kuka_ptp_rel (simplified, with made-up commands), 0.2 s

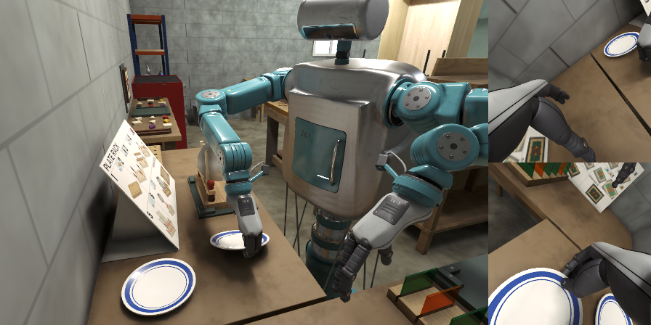R joints 89 4 -100 82 80 -53 6, 445 97 60, -5 -19 -98, 25 95 -20, 1, tips 16 43 122, 23 59 124, 6 58 124. L joints 40 100 -39 137 62 -53 53, 401 369 180, 0 0 -100, -100 0 0, 96, tips 15 12 123, 21 -106 124, 4 -106 125. Torso joints 287. Base. Camera 752 553 516, -50 -77 -39, -84 54 1

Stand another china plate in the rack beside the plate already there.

R: PTP_REL {A1 2.02, A2 2.86, A3 1.18, A4 4.52, A5 0.59, A6 -1.71, A7 1.35}
R: GRIP(0.0)
R: SET_thumb({thumb_x 0.0, thumb_y 1.3, thumb_z -0.7})
R: SET_index({index_x 0.0, index_y -1.0, index_z 0.1})
R: SET_middle({middle_x 0.0, middle_y -0.9, middle_z 0.1})
L: PTP_REL {A1 0.01, A2 0.02, A3 0.01, A4 0.06, A5 -0.02, A6 -0.03, A7 0.05}
